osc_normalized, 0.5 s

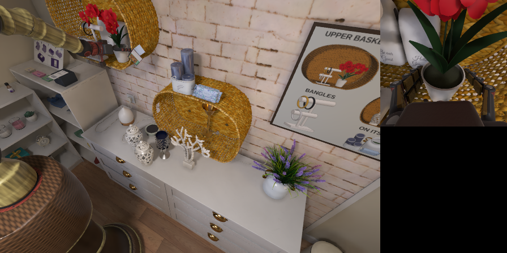R 883 196 655, 93 4 -36, 10 -99 14, 108. Base. Camera 65 -723 1113, 63 33 -70, 47 -88 0

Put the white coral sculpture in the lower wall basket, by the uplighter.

[-0.494, -0.116, 0.124, 0.008, 0.003, 0.017, -0.57, 0.000, 0.000, 0.000]
